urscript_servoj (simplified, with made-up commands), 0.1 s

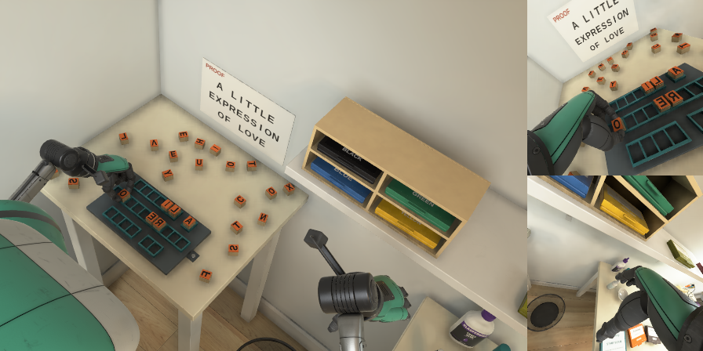R joints 82 30 -64 102 -132 95 -120, 544 -54 273, 0 0 -100, 100 0 0, 96, tips 15 -12 123, 21 106 124, 4 106 125, -13 107 122, -28 104 102. L joints -27 19 51 117 52 -69 -4, 294 514 37, 8 -19 -98, -91 -41 0, 10, tips 15 -29 124, 15 -63 125, 7 -45 63, -10 -43 56, -22 -42 51. Torso joints 280. Base. Camera 132 -235 1060, 39 50 -77, 87 -47 13
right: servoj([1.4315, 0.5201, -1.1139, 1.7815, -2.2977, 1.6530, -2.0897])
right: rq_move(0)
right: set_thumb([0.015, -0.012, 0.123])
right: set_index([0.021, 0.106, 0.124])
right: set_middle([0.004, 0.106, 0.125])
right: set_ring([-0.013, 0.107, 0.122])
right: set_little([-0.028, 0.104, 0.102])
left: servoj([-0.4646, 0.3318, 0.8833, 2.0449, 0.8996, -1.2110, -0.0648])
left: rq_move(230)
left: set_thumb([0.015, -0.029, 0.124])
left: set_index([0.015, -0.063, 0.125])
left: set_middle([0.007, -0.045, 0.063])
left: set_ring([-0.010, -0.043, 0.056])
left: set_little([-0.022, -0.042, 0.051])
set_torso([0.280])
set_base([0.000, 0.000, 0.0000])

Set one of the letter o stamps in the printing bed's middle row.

right: servoj([1.4317, 0.5192, -1.1142, 1.7802, -2.2980, 1.6530, -2.0899])
left: servoj([-0.4633, 0.3304, 0.8794, 2.0391, 0.8973, -1.2058, -0.0682])
left: rq_move(255)
left: set_thumb([0.016, -0.042, 0.120])
left: set_index([0.017, -0.050, 0.121])
left: set_ring([-0.011, -0.042, 0.056])
left: set_little([-0.021, -0.041, 0.051])
set_base([0.000, 0.000, -0.0003])
